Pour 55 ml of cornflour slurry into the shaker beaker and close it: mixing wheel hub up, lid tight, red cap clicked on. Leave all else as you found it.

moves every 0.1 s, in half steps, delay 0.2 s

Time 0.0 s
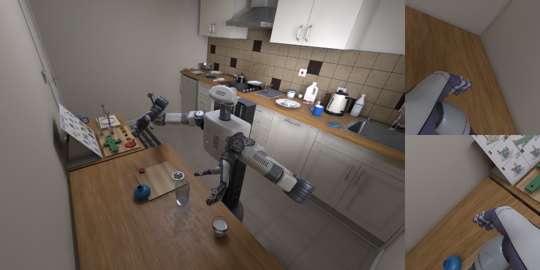C530 R422630478513538408407537503096t515488623i521606624m504606625r487607622l472604602e425659580 L508631377412535469458470586096t515512623i521394624m504394625r487393622l472396602e609642390

hold
R500498500 L500498500
R500492500e500492500 L500492500e500492500
R500484500e500484500 L500484500e500484500
R500476500e500476500 L500476500e500474500
R500468500e500468500 L500468500e500468500
R500460500e500460500 L500460500e500460500
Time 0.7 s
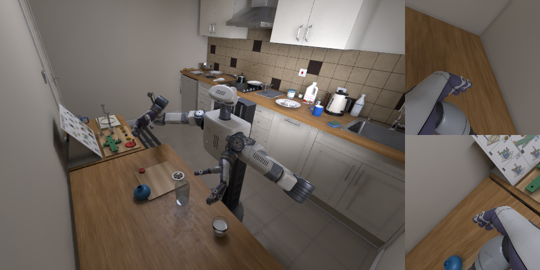C530 R422628478513538408407537503096t515488623i521606624m504606625r487607622l472604602e424658580 L508630377412535469458470586096t515512623i521394624m504394625r487393622l472396602e609641390

R500454500e500454500 L500454500e499456499
R500448500e500450497 L500448500e496454499
R500444500e499448496 L500444500e494452497
R500444500e499448499 L500446500e497450500
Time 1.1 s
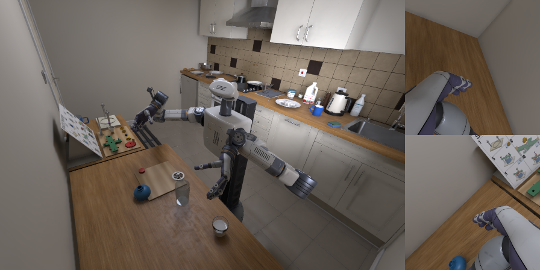C530 R422620478513538408407537503096t515488623i521606624m504606625r487607622l472604602e424650580 L508622377411535469458470586096t515512623i521394624m504394625r487393622l472396602e609633390

R500450500e500450500 L500450500e500450500
R500450500e500450500 L500450500e500450500
R500450500e500450500 L500450500e500450500
R500452500e500452500 L500450500e501450501
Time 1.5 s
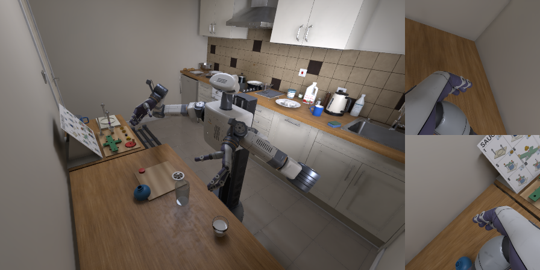C530 R422610478513538408407537503096t515488623i521606624m504606625r487607622l472604602e424640579 L508611377412535469458470586096t515512623i521394624m504394625r487393622l472396602e608624390

R500452500e500452500 L500452500e500452500
R500456500e500454500 L500454500e501454501
R500458500e500458500 L500458500e500458500
R500458500e500460500 L500458500e500460500
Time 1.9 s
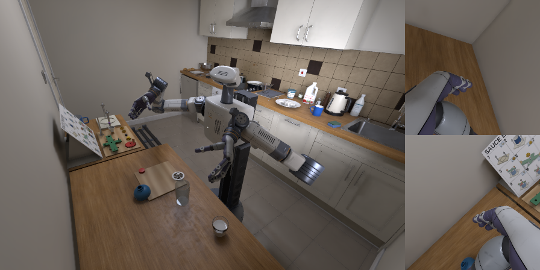C530 R422600478513538408407537503096t515488623i521606624m504606625r487607622l472604602e424630579 L508601377412535469458470586096t515512623i521394624m504394625r487393622l472396602e608614390

R500456500e500458500 L500458500e500458500
R500456500e501456501 L500458500e501456501
R500454500e501454501 L500454500e501452501
R500452500e500450500 L500452500e500450500
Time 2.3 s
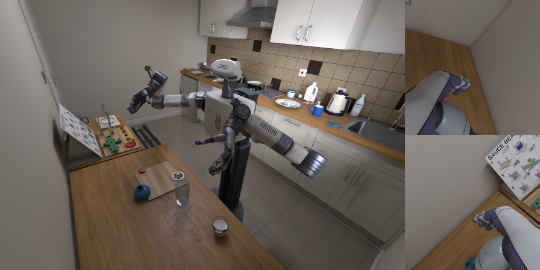C530 R422591478513538408407537503096t515488623i521606624m504606625r487607622l472604602e424622579 L508593377412535469458470586096t515512623i521394624m504394625r487393622l472396602e608606390

R500454500e500454500 L500452500e500452500
R500454500e500454500 L500452500e500454500
R500456500e501454501 L500456500e501454501
R500450500e500450500 L500452500e500452500
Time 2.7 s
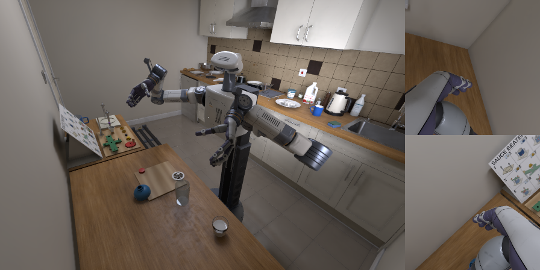C530 R422582478513538408407537503096t515488623i521606624m504606625r487607622l472604602e424612579 L508583377412535469458470586096t515512623i521394624m504394625r487393622l472396602e608596390

R500450500e500450500 L500452500e500452500
R500450500e500452500 L500450500e500450500
R500452500e500452500 L500450500e500450500
R500454500e500454500 L500452500e501452501
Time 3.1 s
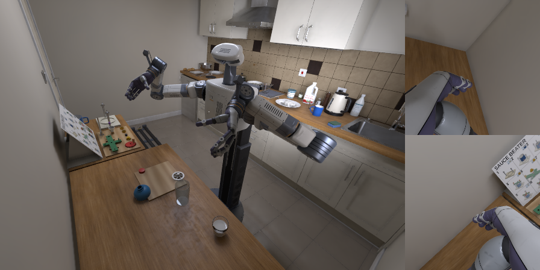C530 R422574478513538408407537503096t515488623i521606624m504606625r487607622l472604602e424603579 L508575377412535469458470586096t515512623i521394624m504394625r487393622l472396602e608587390

R500456500e500454500 L500456500e501454501
R500456500e500456500 L500458500e500458500
R500456500e500456500 L500456500e500458500
R500454500e500456500 L500456500e500456500
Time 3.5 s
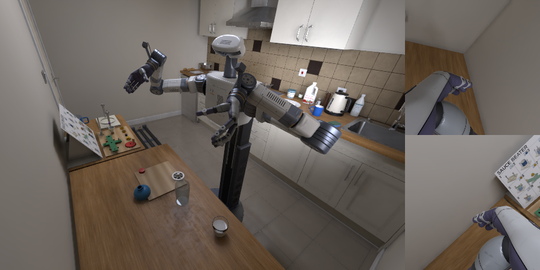C530 R422563478513538408407537503096t515488623i521606624m504606625r487607622l472604602e424593579 L508565377412535469458470586096t515512623i521394624m504394625r487393622l472396602e608577390

R500456500e500454500 L500456500e500454500
R500456500e500456500 L500456500e500456500
R500460500e501458501 L500458500e501458501
R500464500e503462506 L500464500e506456503
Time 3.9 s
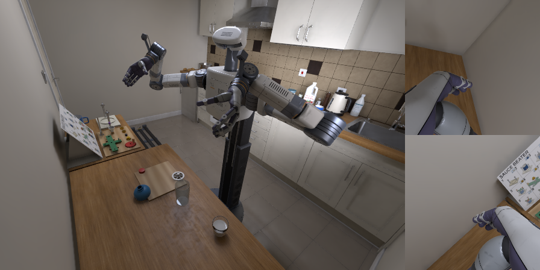C530 R422554478513538408407537503096t515488623i521606624m504606625r487607622l472604602e424585579 L508556377412535469458470586096t515512623i521394624m504394625r487393622l472396602e608568390

R500472500e503468506 L500472500e507460504
R500482500e501478504 L500482500e506472503
R500490500 L500490500
R500494500
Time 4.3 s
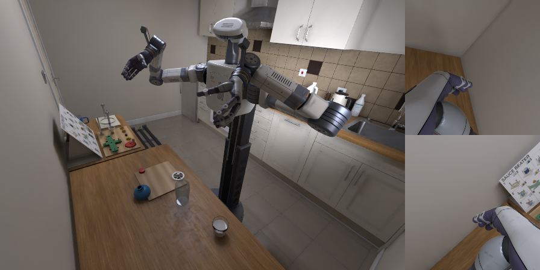C530 R422547478513538408407537503096t515488623i521606624m504606625r487607622l472604602e424577580 L508549377412535469458470586096t515512623i521394624m504394625r487393622l472396602e609560390

hold
L500498500
hold
hold
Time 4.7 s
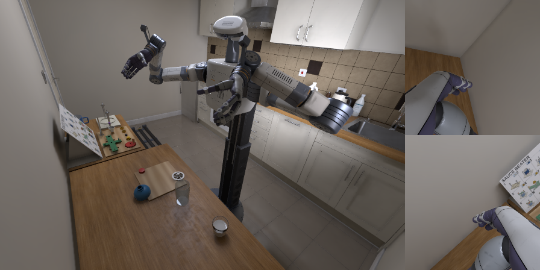C530 R422546478513538408407537503096t515488623i521606624m504606625r487607622l472604602e424575580 L508548377412535469458470586096t515512623i521394624m504394625r487393622l472396602e609558390

B500500501
B500500508
B500500522
B500501539
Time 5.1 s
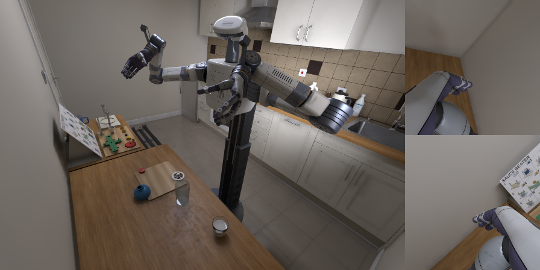C530 R422546478513538408407537503096t515488623i521606624m504606625r487607622l472604602e424575580 L508547377412535469458470586096t515512623i521394624m504394625r487393622l472396602e609558390

B500501553
B500501563
B500501570
B500501572
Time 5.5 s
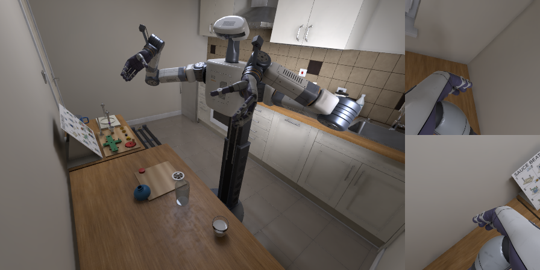C530 R427546466522538410408537493096t515488623i521606624m504606625r487607622l472604602e419575567 L522547374415535460450470581096t515512623i521394624m504394625r487393622l472396602e622558396

B500501570
B501501564
B501501553
B500501540
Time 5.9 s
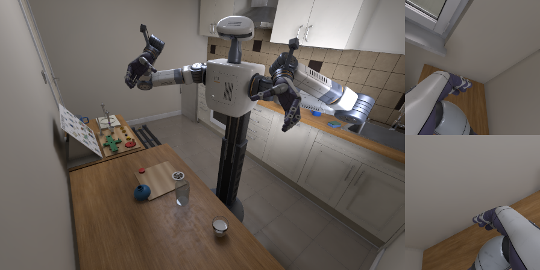C530 R442546440540538417411537474096t515488623i521606624m504606625r487607622l472604602e413575538 L554547370425535444434470569096t515512623i521394624m504394625r487393622l472396602e647558414

B500501524
hold
hold
hold
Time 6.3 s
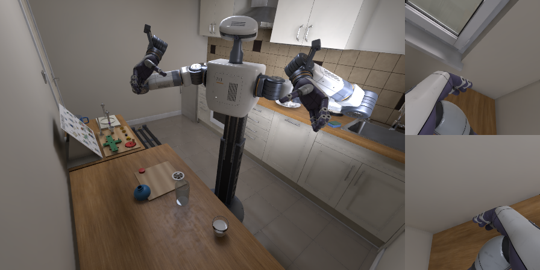C530 R454546426550538422415537463096t515488623i521606624m504606625r487607622l472604602e412575520 L574547371433535435426470560096t515512623i521394624m504394625r487393622l472396602e660558426

hold
hold
hold
hold
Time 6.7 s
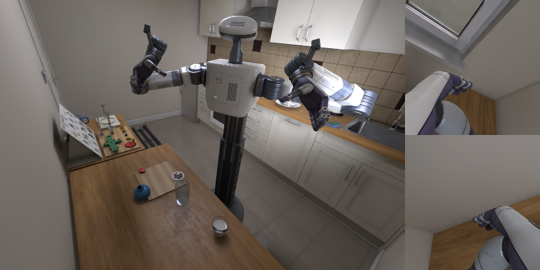C530 R453546427550538422415537463096t515488623i521606624m504606625r487607622l472604602e412575520 L573547371433535435426470560096t515512623i521394624m504394625r487393622l472396602e660558426

L494504500503502503500
L483512503506504509500
L470522504513508516500
L456532506519510523500
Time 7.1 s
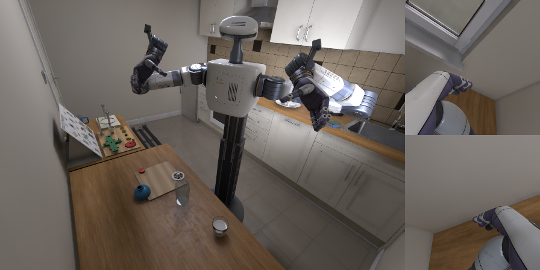C530 R453546427550538422415537463096t515488623i521606624m504606625r487607622l472604602e412575520 L573547371432535435426469560096t515512623i521394624m504394625r487393622l472396602e660558426

L445540509528512531500
L435550516536514540500
L423558524546514550500
L417562536556510557500
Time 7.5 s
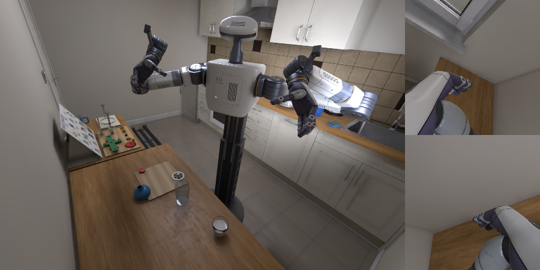C530 R453546427550538422415537463096t515488623i521606624m504606625r487607622l472604602e412575520 L565553373424532444436452560096t515512623i521394624m504394625r487393622l472396602e659559424

L412562544568506562500
L412560553583502568500
L413554557595496572500
L417546561607488572500
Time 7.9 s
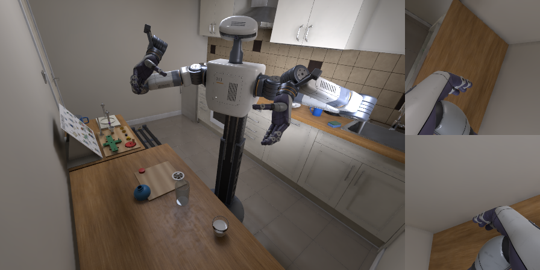C530 R453546427550538422415537463096t515488623i521606624m504606625r487607622l472604602e412575520 L548565380411518459465414538096t515512623i521394624m504394625r487393622l472396602e657561422

L421536560619482571500
L430526551631476568500
L439518537642470566500e486540491
L447514521652464561500
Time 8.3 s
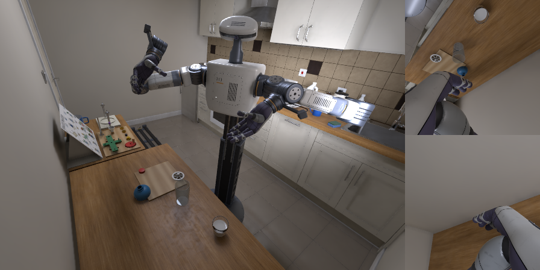C530 R453546427550538422415537463096t515488623i521606624m504606625r487607622l472604602e412575520 L532573391409502458512406469096t515512623i521394624m504394625r487393622l472396602e654566419

L458514502656460557500
L469518483658456553500
L479530464659454552500
L489544449656450549500
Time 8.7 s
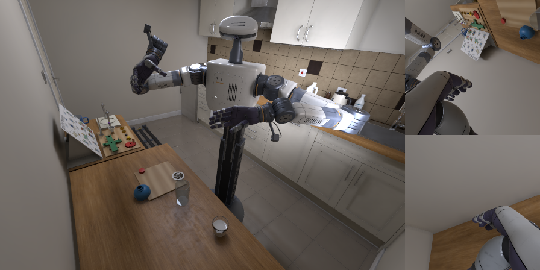C530 R453546427550538422415537463096t515488623i521606624m504606625r487607622l472604602e412575520 L521577395419516444554486417096t515512623i521394624m504394625r487393622l472396602e652573418

L502560436651448546500e493550510
L514576431645444543500e496548513
L526594432635442541500e497542514
L538608438624440538500e498536516
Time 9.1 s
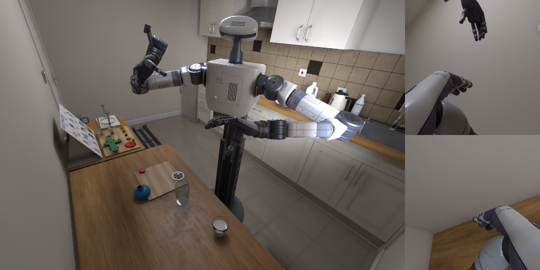C530 R453546427550538422415537463096t515488623i521606624m504606625r487607622l472604602e412575520 L519587387426549454563574476096t515512623i521394624m504394625r487393622l472396602e650582419

L546616447613440535500e500534517
L550622460601440530500e501530516
L554620472590442524500
L554614484578446519500
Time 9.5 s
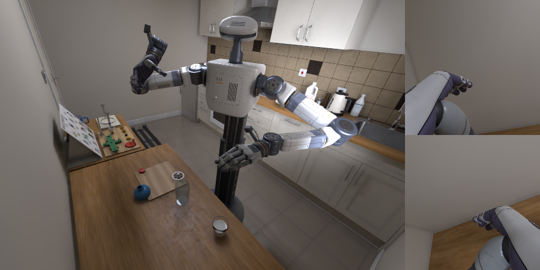C530 R453546427550538422415537463096t515488623i521606624m504606625r487607622l472604602e412575520 L526607375425561474533568565096t515512623i521394624m504394625r487393622l472396602e650589422

L552604494565450515500
L548588501552456511500e500516511
L541570505541466505500
L530550505528476503500
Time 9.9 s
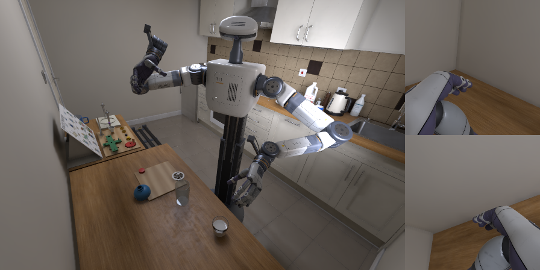C530 R453546427550538422415537463096t515488623i521606624m504606625r487607622l472604602e412575520 L536630371424562481494523597096t515512623i521394624m504394625r487393622l472396602e650595426

L518532504517484500500
hold
hold
L500500500500500500500
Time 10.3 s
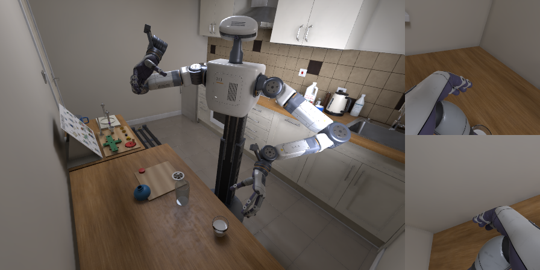C530 R453546427550538422415537463096t515488623i521606624m504606625r487607622l472604602e412575520 L542641372425564480476502597096t515512623i521394624m504394625r487393622l472396602e651597427

hold
L500500500
hold
Ri498500500m500487500r500495501
Ri496500500m500461491r500472499l501485506
Ri495500500m501443468r501440477l505454502
Rm502452453r502440452l507436478
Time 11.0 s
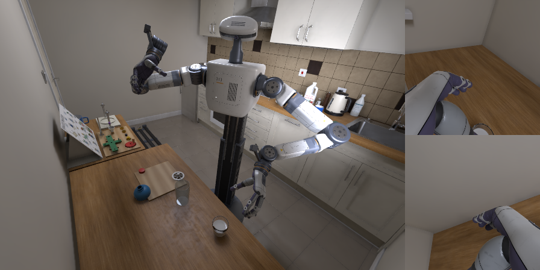C530 R453546427550538422415537463096t515488623i521606624m504604625r487606622l472604602e412575520 L543642372426564480474500597096t515512623i521394624m504394625r487393622l472396602e651597427

Ri498500500m502475459r504464447l506451454
Rr502491466l504479458
Rl501499476
Rm500500498r500501497l501501495
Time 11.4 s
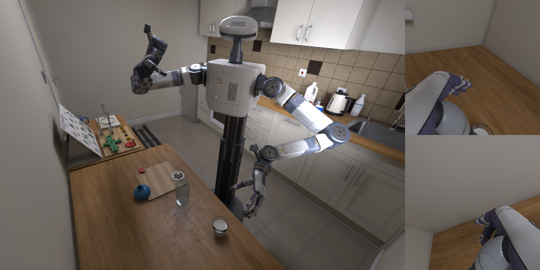C530 R453546427550538422415537463072t515488623i516604624m506544582r490540580l478540585e412575520 L543642372426564480474500597096t515512623i521394624m504394625r487393622l472396602e651597427

Rl501500498
R504502499500498497500r500500499l501500498
R513508496499496490500l500500498
R526512492499494482500e500512503
